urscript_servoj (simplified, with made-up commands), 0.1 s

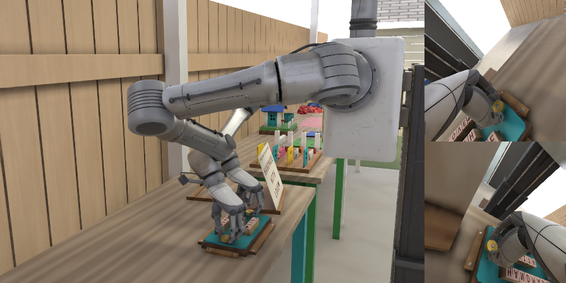R joints 70 41 -103 95 -66 65 65, 379 -104 42, 1 0 -100, -98 18 0, 19, tips 15 31 134, 26 67 135, 6 64 134, -12 46 60. L joints 76 34 -102 116 105 -75 -110, 375 103 42, 0 0 -100, 94 -35 0, 24, tips 14 -25 134, 22 -67 136, 6 -64 135, -11 -46 61. Torso joints 840. Base. Camera -23 1091 543, 40 -89 -21, -91 -41 -1
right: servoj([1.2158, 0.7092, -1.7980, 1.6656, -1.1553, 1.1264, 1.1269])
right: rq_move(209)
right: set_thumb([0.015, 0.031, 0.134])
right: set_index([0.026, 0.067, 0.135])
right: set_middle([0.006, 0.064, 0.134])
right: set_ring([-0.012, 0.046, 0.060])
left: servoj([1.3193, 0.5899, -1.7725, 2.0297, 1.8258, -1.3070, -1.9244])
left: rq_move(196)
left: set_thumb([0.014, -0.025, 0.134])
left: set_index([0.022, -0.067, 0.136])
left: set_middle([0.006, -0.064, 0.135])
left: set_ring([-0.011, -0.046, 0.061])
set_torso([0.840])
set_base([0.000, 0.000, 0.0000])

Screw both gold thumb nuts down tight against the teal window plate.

right: servoj([1.2125, 0.7132, -1.7989, 1.6701, -1.1547, 1.1216, 1.1344])
right: rq_move(246)
right: set_thumb([0.018, 0.066, 0.119])
right: set_index([0.023, 0.053, 0.129])
right: set_middle([0.006, 0.053, 0.128])
right: set_ring([-0.011, 0.046, 0.060])
left: servoj([1.3196, 0.5902, -1.7731, 2.0308, 1.8250, -1.3071, -1.9241])
left: rq_move(167)
left: set_thumb([0.013, -0.021, 0.133])
left: set_index([0.023, -0.078, 0.135])
left: set_middle([0.006, -0.075, 0.135])
left: set_ring([-0.011, -0.044, 0.065])
set_base([0.000, 0.000, 0.0001])
